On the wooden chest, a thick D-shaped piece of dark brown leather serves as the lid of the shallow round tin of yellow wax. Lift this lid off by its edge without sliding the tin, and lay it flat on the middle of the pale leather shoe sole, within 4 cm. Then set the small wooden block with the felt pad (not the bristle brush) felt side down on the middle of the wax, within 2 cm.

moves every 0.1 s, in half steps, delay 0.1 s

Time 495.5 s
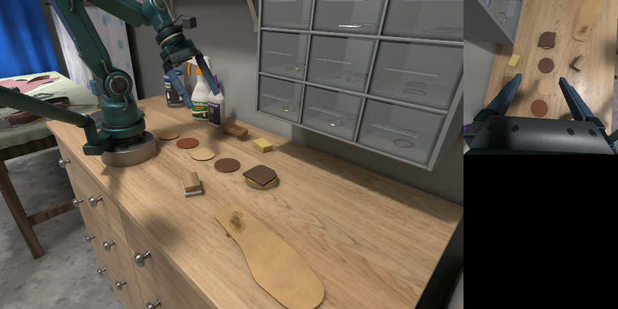C529 R482559421547585475434515427080

hold
R513504493496502499500
R531508481492506499500
R556520463485512500500
R574534444481514500500
R583550430479514502500
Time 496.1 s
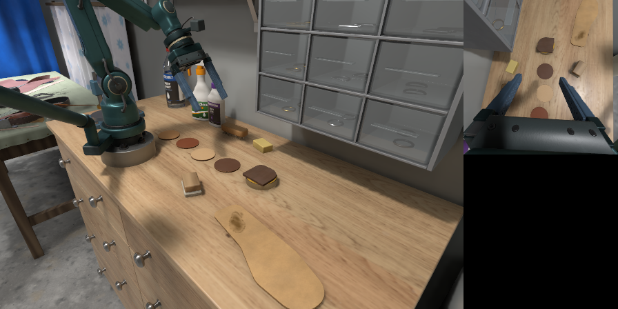C529 R488561417546583468430511429080

R582562421480510502500
R572564424485508501500
R561556433486504498500
R551546445487502494500
R545542451486500491500
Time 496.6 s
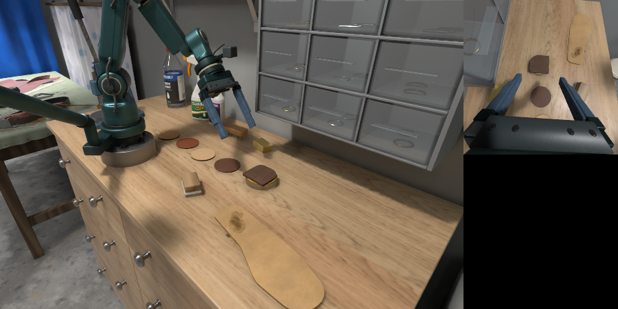C529 R505573401542578454425501433080

R541540456487498489500
R537540461487498489500
R536538472491498489500
R534538479492496491500
R525530489494496494500
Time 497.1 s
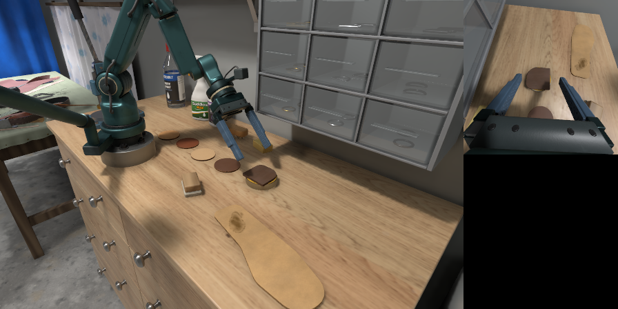C529 R513582393547570447426500433080

R513518493
hold
hold
hold
R506518495
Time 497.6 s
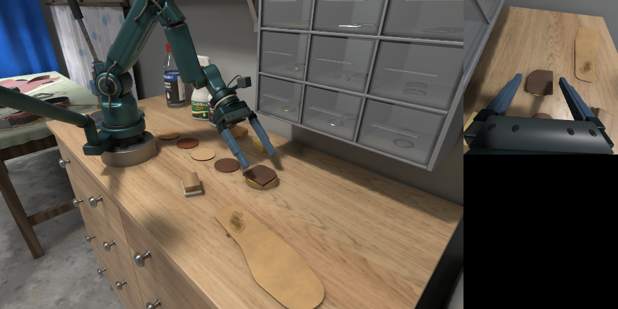C529 R516585392550568446427500432080

R509536490
R511542487
R507534490
R506520494
R503510497500500500460
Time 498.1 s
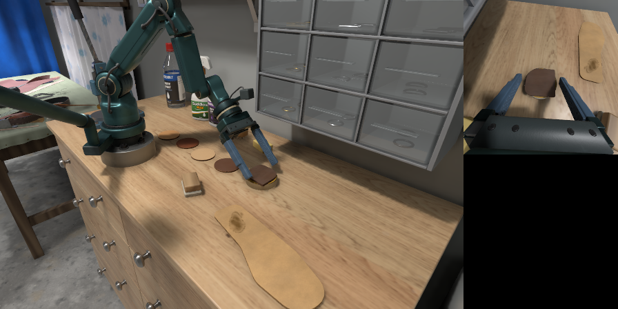C529 R517592390550568446427500432080

R501502498500500500460
R500498500500500500460
R500498500500500500490
R500498500500500500490
R500500500500500500490
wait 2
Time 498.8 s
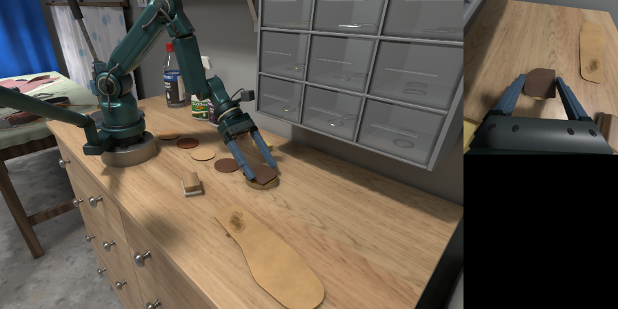C529 R518592389550568446427500432066

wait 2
R501480490500504500500
R500464475500508500500
R497464436499518502500
R493480401499526504500
R489496375501532504500
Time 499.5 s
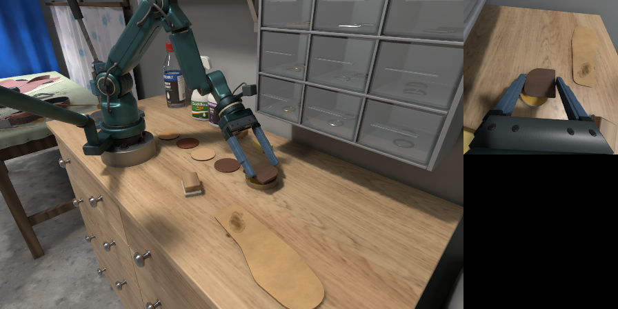C529 R517588383545569443422499437066

R485508363501534504500
R484510359499534502500
R486506359498530499500
R487502368499526497500
R485504382499522497500
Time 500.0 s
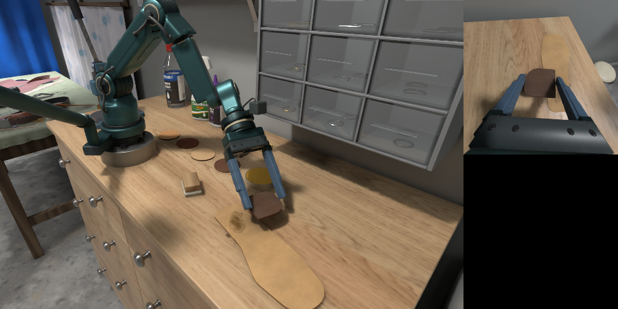C529 R515589350528570434409498459066

R485512407497516497500
R488522433497512495500
R493530462
R497532482
R501526496
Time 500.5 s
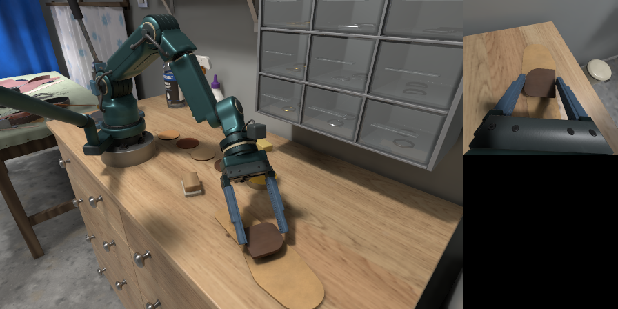C529 R513593337524569431406500467066

R500518500
hold
R500504500
hold
hold
hold
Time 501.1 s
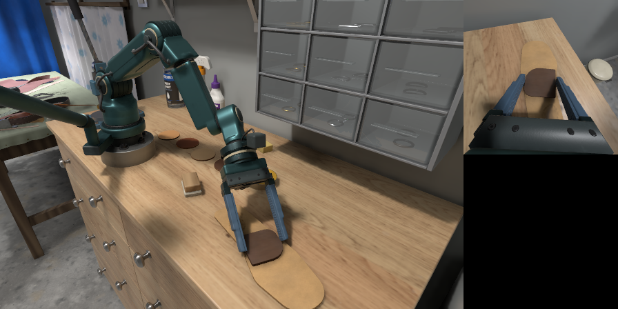C529 R513596336524568431406500467066

R500498500500500500514
R499494502
R498478506500502500500
R493462517499506502500
R473462544496514505500
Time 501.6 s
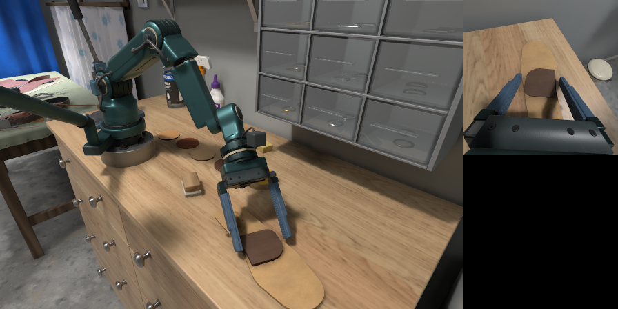C529 R513594337524568431406500467080

R453472575494522506500
R435482599491528508500
R424484606489532507495
R417478608486530504500
R416474608487528502500
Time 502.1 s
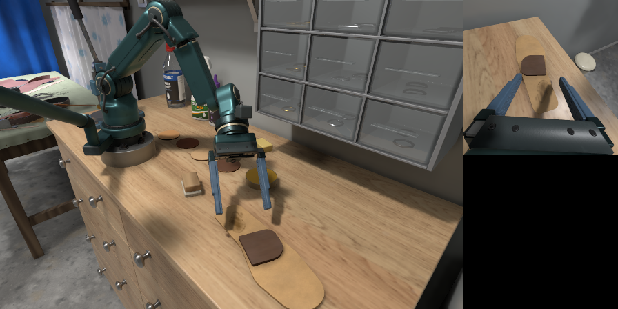C529 R503588352510566425402495482076

R417478610490524499500
R419488609492522498500
R422500601493518496500
R427510586494516494500
R440518558496510492500
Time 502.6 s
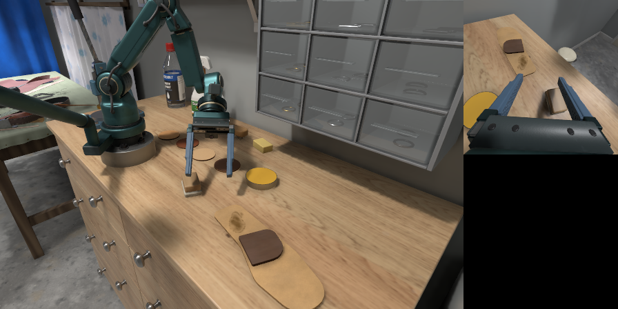C529 R485584376498559420400496500075

R456520532497506495500
R475516513499504497500
hold
R497504501
hold
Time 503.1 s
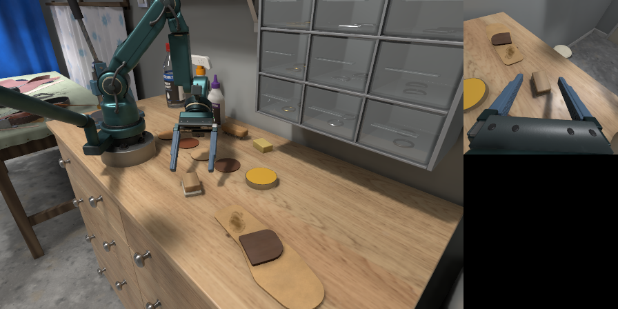C529 R476587384496557418400500505075

hold
R499516485
R496532472
R496538467
R495532475
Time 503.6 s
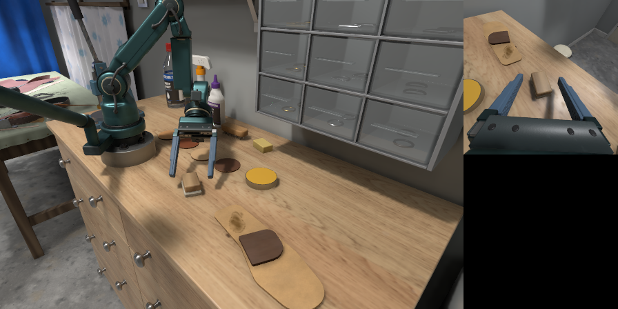C529 R476592380496557418400499505075

R499518485
R498508493501500498460
R501502498501500498460
R500498500500500500460
R500498500500500500464
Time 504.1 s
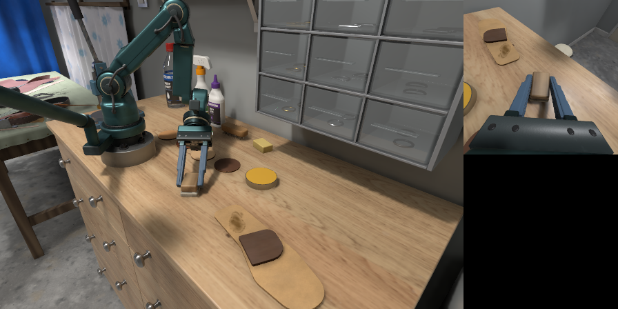C529 R475594378496558418400500505035

hold
hold
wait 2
R510482503500496500500
R522464505500492500500
R548456509500480500500
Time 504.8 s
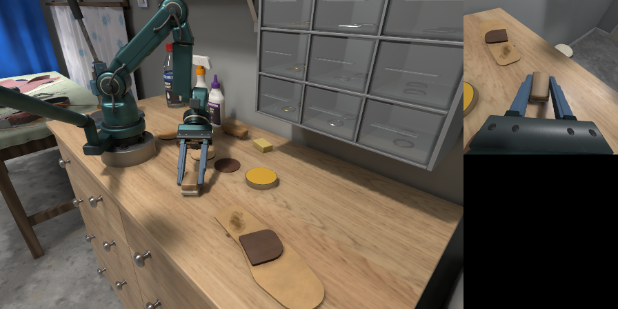C529 R476592378497558418400500504035

R570462512500470500500
R588472515500460500500
R595480518500456500500
R595484518498454499500
R595488519498454499500
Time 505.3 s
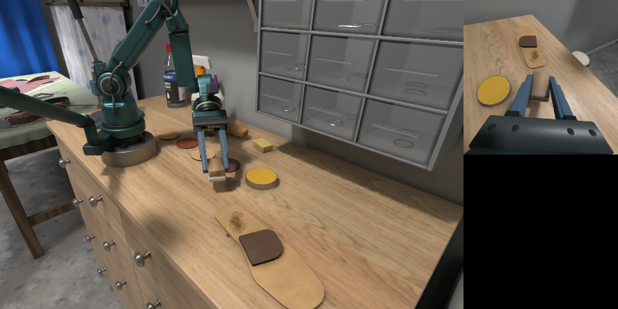C529 R492585381517558420402500479035

R591490518499454497500
R589494518501456498500
R581498517503458499500
R572500517502462501500
R556508514500470500500
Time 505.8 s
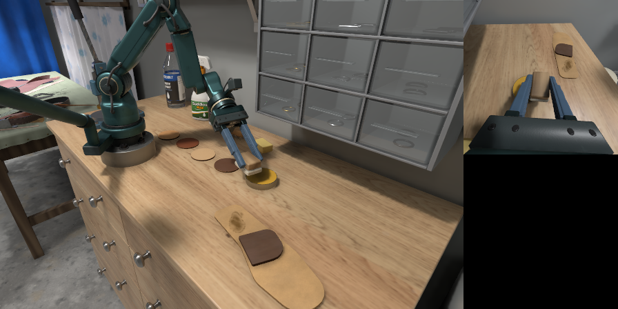C529 R513584386544558431416500446035

R541518511500478500500
R523528505498486499500
R510532503
R502526501
R498518499
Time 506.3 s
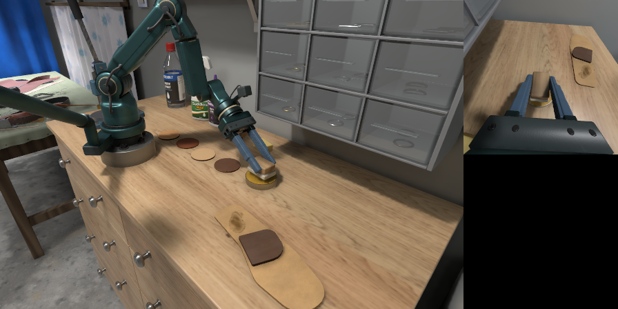C529 R519589387551557436422500437035

hold
hold
R500502500
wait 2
R500500500500500500510
R500498500500500500540
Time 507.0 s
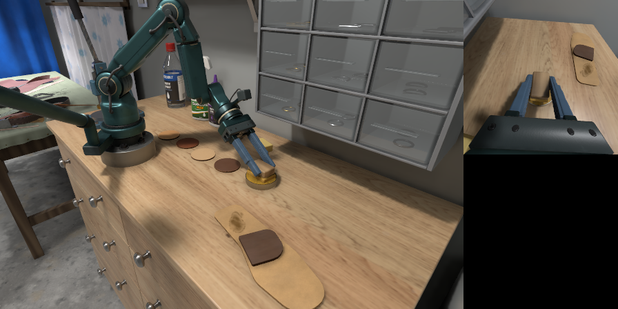C529 R519590387552557436422500437035

R497490501500500500540
R494476505
R486452506
R477430505
R465420499
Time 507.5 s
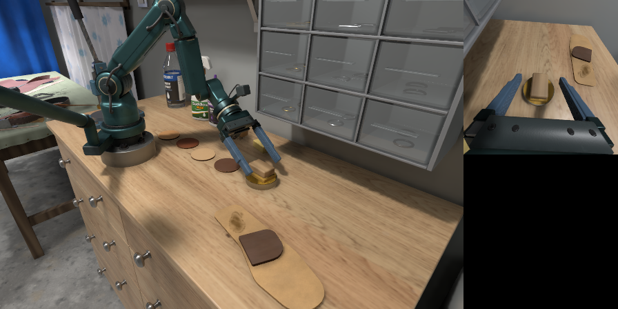C529 R517585388552557436422500437080

R459424491
R468450490
hold
hold
hold
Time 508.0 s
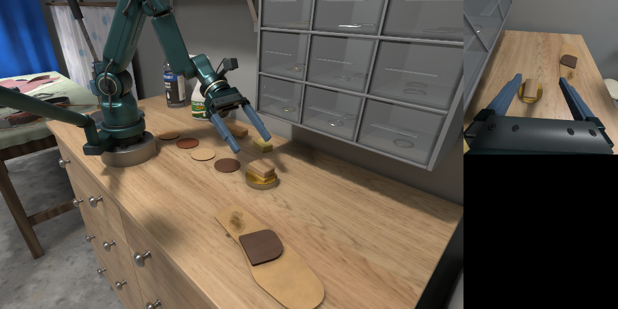C529 R511573387552557437422500437080

R500500500
hold
hold
hold
hold
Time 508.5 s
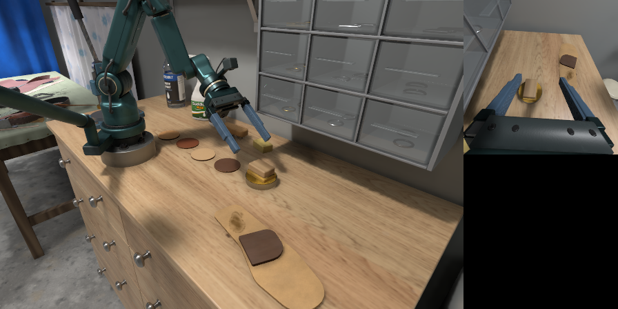C529 R511573387551557436422500437080

hold
hold
hold
hold
hold
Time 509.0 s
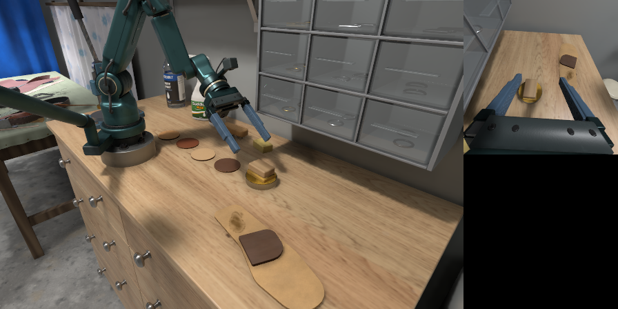C529 R511573387552557436422500437080

done
